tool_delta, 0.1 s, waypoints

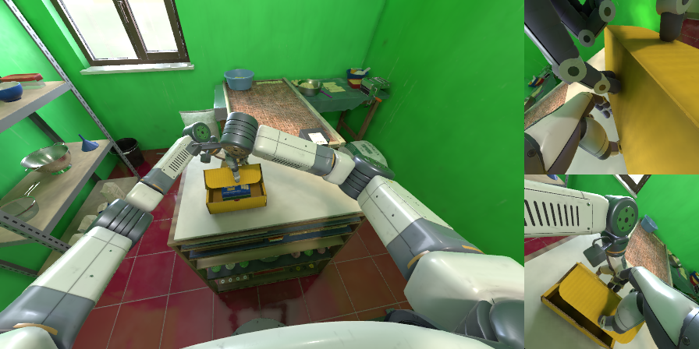R -89 405 407, 1 100 -3, -29 4 96, 53, tips 15 13 125, 24 81 126, 6 81 126, -10 40 66, -21 39 59. L -109 515 501, 1 100 -3, -96 0 -27, 52, tips 15 -13 124, 24 -80 125, 6 -80 126, -10 -40 66, -21 -39 60. Base. Head -9 46. Camera 572, 0 72 70, 100 0 0

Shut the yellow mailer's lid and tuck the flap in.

R500495536469500500499t500500500i500499499r500500500l501500500 L500500500500500500501t500501500i500499500m500500500r500500499l500500500 B500500500 E501500
